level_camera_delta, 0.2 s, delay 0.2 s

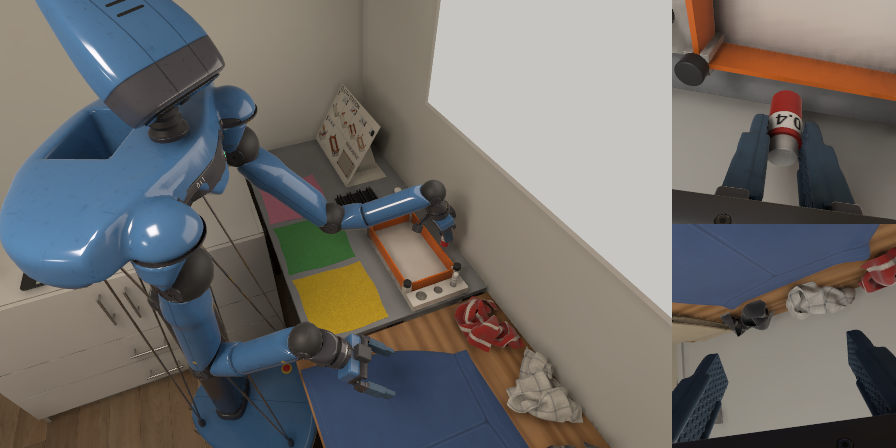R 85 928 447, 82 57 -6, 7 0 100, 94. L 328 1000 957, 32 94 12, -35 0 94, 26. Base. Camera 1133, -3 70 71, 100 4 0

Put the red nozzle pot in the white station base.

R500500500500500500500 L480500427500500500494 B500500500
